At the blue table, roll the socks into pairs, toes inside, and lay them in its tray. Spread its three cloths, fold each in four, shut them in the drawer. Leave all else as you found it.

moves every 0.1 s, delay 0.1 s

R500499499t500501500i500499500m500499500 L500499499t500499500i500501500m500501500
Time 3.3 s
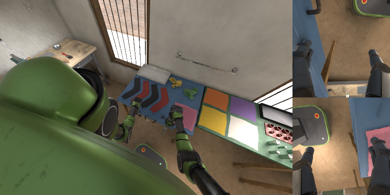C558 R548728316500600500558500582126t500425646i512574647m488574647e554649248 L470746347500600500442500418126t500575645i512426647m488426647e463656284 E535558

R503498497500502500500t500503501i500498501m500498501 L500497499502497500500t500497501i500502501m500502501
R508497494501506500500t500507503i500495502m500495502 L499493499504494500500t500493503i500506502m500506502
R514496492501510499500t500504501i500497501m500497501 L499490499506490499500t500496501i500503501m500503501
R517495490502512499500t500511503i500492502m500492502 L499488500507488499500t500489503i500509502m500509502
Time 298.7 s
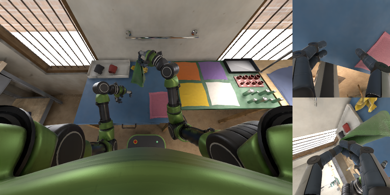C563 R489612376441557557541582460000t500494643i512504645m488507645e546650273 L458670335513599506590486541066t500542646i512459647m488459647e443654247 E500563

hold
hold
hold
hold
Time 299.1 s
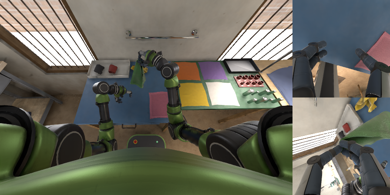C563 R489612376441557557541582460000t500494643i512504645m488507645e546650273 L458670335513599506590486541066t500542646i512459647m488459647e443654247 E500563

hold
hold
hold
hold
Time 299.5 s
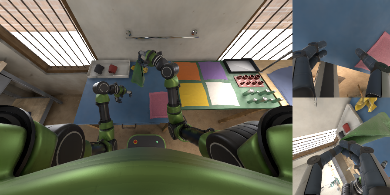C563 R489612376441557557541582460000t500494643i512504645m488507645e546650273 L458670335513599506590486541066t500542646i512459647m488459647e443654247 E500563

hold
hold
hold
hold
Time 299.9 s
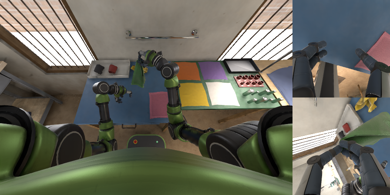C563 R489612376441557557541582460000t500494643i512504645m488507645e546650273 L458670335513599506590486541066t500542646i512459647m488459647e443654247 E500563

hold
hold
hold
hold
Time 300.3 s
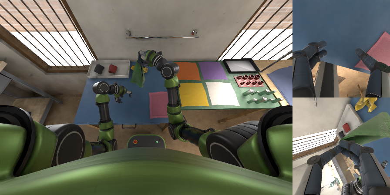C563 R489612376441557557541582460000t500494643i512504645m488507645e546650273 L458670335513599506590486541066t500542646i512459647m488459647e443654247 E500563

hold
hold
hold
hold
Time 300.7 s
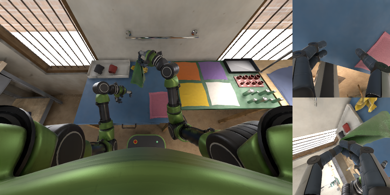C563 R489612376441557557541582460000t500494643i512504645m488507645e546650273 L458670335513599506590486541066t500542646i512459647m488459647e443654247 E500563

hold
hold
hold
hold
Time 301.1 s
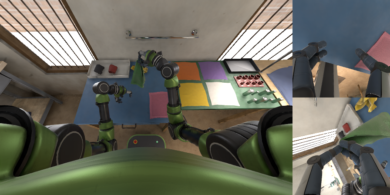C563 R489612376441557557541582460000t500494643i512504645m488507645e546650273 L458670335513599506590486541066t500542646i512459647m488459647e443654247 E500563

hold
hold
hold
hold
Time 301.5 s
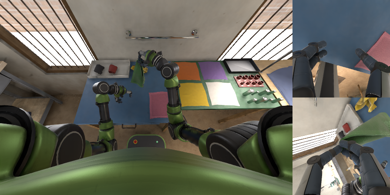C563 R489612376441557557541582460000t500494643i512504645m488507645e546650273 L458670335513599506590486541066t500542646i512459647m488459647e443654247 E500563

hold
hold
hold
hold
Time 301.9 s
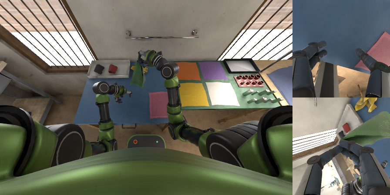C563 R489612376441557557541582460000t500494643i512504645m488507645e546650273 L458670335513599506590486541066t500542646i512459647m488459647e443654247 E500563

hold
hold
hold
hold
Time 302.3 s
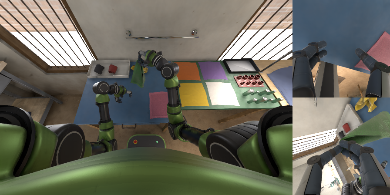C563 R489612376441557557541582460000t500494643i512504645m488507645e546650273 L458670335513599506590486541066t500542646i512459647m488459647e443654247 E500563

hold
hold
hold
hold
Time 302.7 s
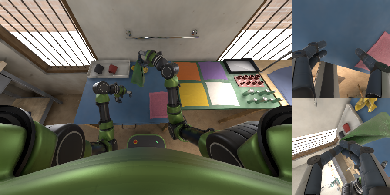C563 R489612376441557557541582460000t500494643i512504645m488507645e546650273 L458670335513599506590486541066t500542646i512459647m488459647e443654247 E500563

L494499500498499497500i500501500m500501500
L488498501496497494500t500499500
L482498503494496491500t500495500i500503500m500503500
L480498505493496490500t500498500i500502500m500502500
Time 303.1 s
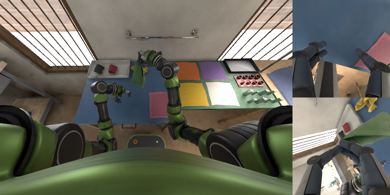C563 R489612376441557557541582460000t500494643i512504645m488507645e546650273 L455669335517598503589483543065t500542646i512459647m488459647e443654249 E500563

L479497507492495488500t500495499i500505499m500505499
L479497507491495488500t500499500i500501500m500501500
L480497509491494487500t500501500
L481497510490494487500t500501500i500500501
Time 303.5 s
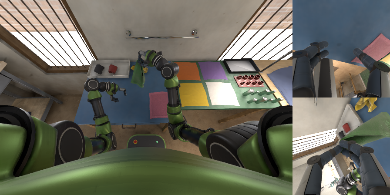C563 R489612376441557557541582460000t500494643i512504645m488507645e546650273 L449669338531595495583476550058t500538645i512462646m488463646e441654255 E500563

L483497511490494486500i500501500
L485497513490494485500t500499500i500501500m500501500
L487497514490493485500t500495500i500503500m500504500
L489497515489493485500t500498500i500502500m500502500
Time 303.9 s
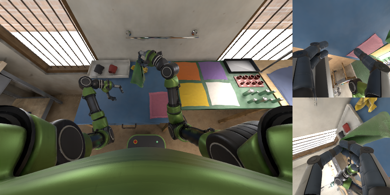C563 R489612376441557557541582460000t500494643i512504645m488507645e546650273 L443668342548587486574468559059t500538645i512462647m488462647e436652263 E500563

L492497515489493485500t500494499i500505499m500504499
L495497516489493484500t500499500i500501500m500501500
L499496517490493484500t500501500
L501496518490493484500t500502500i500500501m500501500
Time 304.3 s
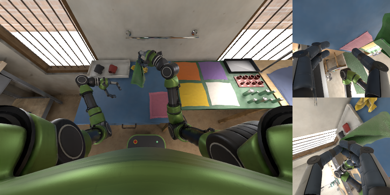C563 R489612375441557557541582460000t500494643i512504645m488507645e546650273 L441667348565573480562464570051t500534645i512466647m488465646e432650270 E500563

L504497520490494485500t500501500i500501500m500501500
L505497523490494485500
L508497525490494486500t500496500i500503499m500503500
L509497526490493486500t500499500i500501499m500501500
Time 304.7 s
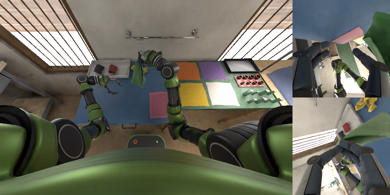C563 R489612375441557557541582460000t500494643i512504645m488507645e546650273 L442665355579557477550463579052t500535645i512466647m488466646e428648276 E500563

L511497527490493487500t500495500i500505500m500504500
L512497527491494487500t500500501i500500501m500501500
L513497527492494488500
L513497526492495488500t500501500i500499500
